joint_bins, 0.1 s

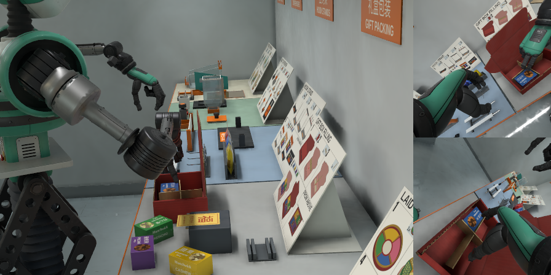R joints 43 31 -70 104 52 -54 -20, 394 44 124, 17 -2 -98, 15 99 0, 96, tips 15 -9 124, 23 102 125, 6 102 125, -10 40 66, -21 39 60. L joints 30 87 -33 123 83 -52 6, 417 281 293, -1 -1 -100, -87 50 0, 45, tips 15 -17 125, 24 -77 126, 7 -77 126, -10 -41 66, -21 -39 59. Torso joints 406. Base. Camera -198 -1546 697, 40 88 -26, 90 -43 -6

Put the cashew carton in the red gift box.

127 144 130 138 141 131 111 254 128 128 128 128 128 128 128 128 128 128 128 128 128 128 128 128 128 128 128 128 128 128 118 128 128 128 128 128 128 128 128 128 128 128 128 128 128 128 128 128 128 128
